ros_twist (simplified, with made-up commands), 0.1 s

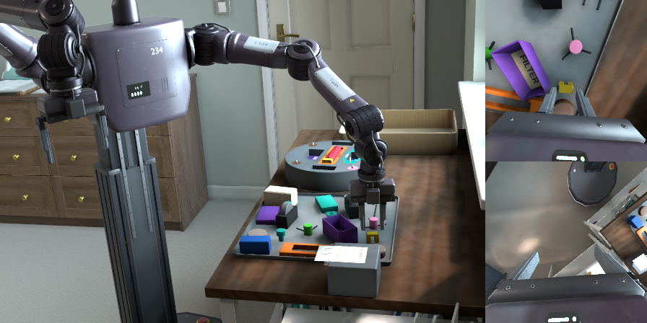R 399 -315 399, 0 0 -100, 0 100 0, 110. L 588 359 55, 0 0 -100, 67 74 0, 38. Base. Camera 1628 -737 778, -78 53 -33, 58 81 -9

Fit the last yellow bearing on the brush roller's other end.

right_twist: {linear: {x: 0.000, y: 0.000, z: 0.000}, angular: {x: 0.00, y: 0.00, z: 0.00}}
right_gripper: {position: 0.110}
left_twist: {linear: {x: -0.002, y: -0.001, z: -0.038}, angular: {x: 0.00, y: 0.00, z: 0.00}}
left_gripper: {position: 0.038}
cmd_vel: {linear: {x: 0.000, y: 0.000}, angular: {z: 0.00}}
